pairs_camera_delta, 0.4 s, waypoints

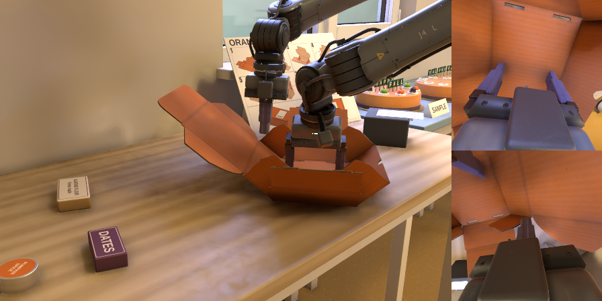R 91 -53 1072, -4 95 31, -97 -10 20, 0. L 185 45 963, 5 85 53, 98 6 -19, 89. Base. Camera 1133, 0 -95 -30

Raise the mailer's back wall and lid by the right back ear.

R: position x=+49 y=-3 z=-12 rotation rx=+1.9 ry=-2.3 rz=+6.5 grip=+1 | L: position x=+4 y=+11 z=+3 rotation rx=+0.4 ry=+0.8 rz=+0.3 grip=+1 | base forward=+0 left=+0 turn_left=+0.0
